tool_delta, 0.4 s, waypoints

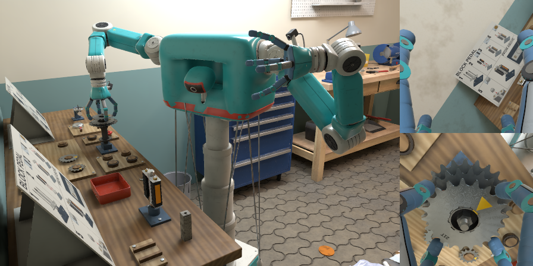R -418 381 1313, 0 100 0, 51 1 -86, 84, tips 0 -51 123, 48 0 123, 0 47 123, -50 0 123. L 126 111 771, -100 7 -2, -2 5 100, 126, tips 0 73 123, 73 0 123, 0 -73 123, -73 0 123. Base. Camera 1397, -1 34 94, 100 2 0

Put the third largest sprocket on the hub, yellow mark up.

R500500506500500500485t500502500i495500500m500496500r505500500 L500500500 B501500501
